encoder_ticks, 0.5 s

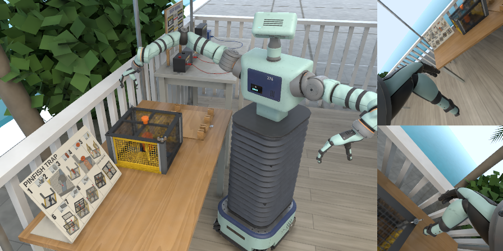R joints 107 102 -106 92 95 -83 101, 479 -585 313, 0 0 -100, 49 -87 0, 70, tips 13 -2 104, 20 80 105, 5 81 105. L joints 17 93 11 86 147 -100 -9, 433 481 361, 0 0 -100, -71 71 0, 81, tips 13 10 103, 18 -89 104, 3 -90 105. Torso joints 246. Base. Camera 1326 708 972, -61 -61 -52, -70 71 -2
3262,3212,845,3100,3130,1101,3200,70,13,-2,104,20,80,105,5,81,105,2242,3101,2177,3031,3715,914,1940,81,13,10,103,18,-89,104,3,-90,105,246,0,0,2048

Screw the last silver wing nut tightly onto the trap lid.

done
